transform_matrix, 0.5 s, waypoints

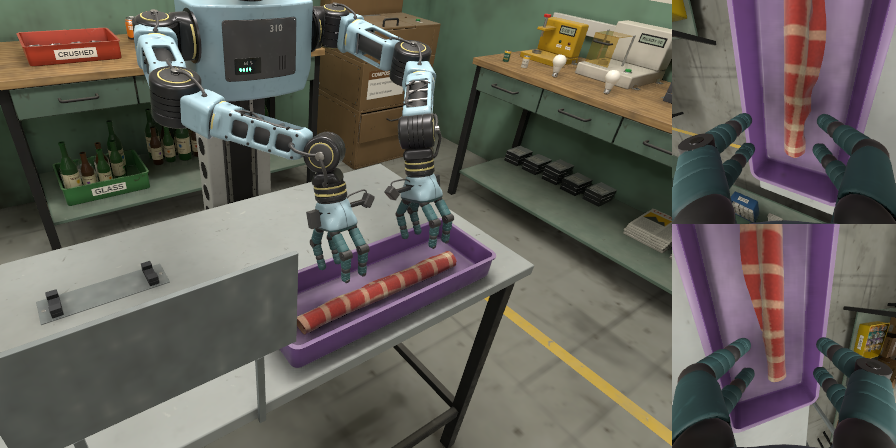R 660 -97 111, 35 1 -94, 94 1 35, 68, tips 19 -42 131, 19 42 131, -19 41 131, -19 -42 131. L 658 120 111, 34 0 -94, -94 -1 -34, 67, tips 18 42 131, 19 -41 131, -19 -41 131, -19 41 131. Base. Camera 1205 -506 673, -67 48 -56, 54 84 6
right matrix: -0.008 0.937 0.351 0.660 1.000 0.006 0.006 -0.097 0.003 0.351 -0.937 0.111; gripper: 0.068; thumb: 0.019 -0.042 0.131; index: 0.019 0.042 0.131; middle: -0.019 0.041 0.131; ring: -0.019 -0.042 0.131
left matrix: 0.011 -0.939 0.343 0.658 -1.000 -0.010 0.004 0.120 0.000 -0.343 -0.939 0.111; gripper: 0.067; thumb: 0.018 0.042 0.131; index: 0.019 -0.041 0.131; middle: -0.019 -0.041 0.131; ring: -0.019 0.041 0.131
base: 0.000 0.000 0.000

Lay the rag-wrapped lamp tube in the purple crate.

right matrix: -0.008 0.938 0.345 0.573 1.000 0.006 0.006 -0.097 0.004 0.345 -0.938 0.162; gripper: 0.069; thumb: 0.019 -0.043 0.131; index: 0.019 0.043 0.131; middle: -0.019 0.043 0.131; ring: -0.019 -0.043 0.131
left matrix: 0.011 -0.940 0.341 0.572 -1.000 -0.011 0.004 0.120 0.000 -0.341 -0.940 0.163; gripper: 0.069; thumb: 0.018 0.043 0.131; index: 0.019 -0.043 0.131; middle: -0.019 -0.043 0.131; ring: -0.019 0.043 0.131
